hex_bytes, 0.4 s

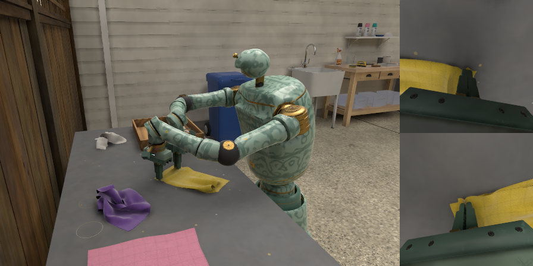R -100 548 1121, -2 100 -4, 82 -1 -57, 3. L -167 548 1028, 1 100 4, -82 -1 57, 0. Base. Camera 563, 0 33 94, 100 0 0

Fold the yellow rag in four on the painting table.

800800800800800800F888018087D9800800800F5E800800800
